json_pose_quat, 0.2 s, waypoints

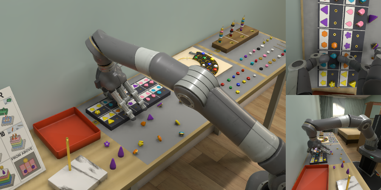R 710 -192 27, -12 -21 -97, -92 38 3, 22, tips 0 -24 158, 30 123 159, 0 21 160, -30 123 159. Base. Camera 217 899 939, 27 -76 -59, -93 -37 5
{"arm": {"position": [0.710, -0.192, 0.027], "rotation": [0.110, 0.552, -0.824, 0.054], "gripper": 0.022, "thumb": [0.000, -0.024, 0.158], "index": [0.030, 0.123, 0.159], "middle": [0.000, 0.021, 0.160], "ring": [-0.030, 0.123, 0.159]}, "base": [0.000, 0.000, 0.000]}

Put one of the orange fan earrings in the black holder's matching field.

{"arm": {"position": [0.710, -0.193, 0.043], "index": [0.030, 0.124, 0.157], "ring": [-0.030, 0.124, 0.157]}}
